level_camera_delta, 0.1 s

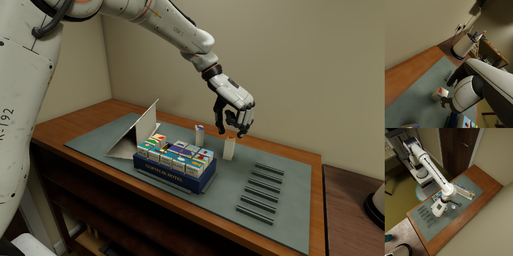R 146 322 611, -1 100 -1, 94 1 -35, 22, tips 21 36 176, 22 97 178, 8 62 106, -14 57 94, -30 55 85. Base. Camera 436, 2 46 89, 100 -5 0

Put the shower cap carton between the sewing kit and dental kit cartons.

R500502500501500499501t500500500i500500500m500500500r500500500l500501500 B500500500
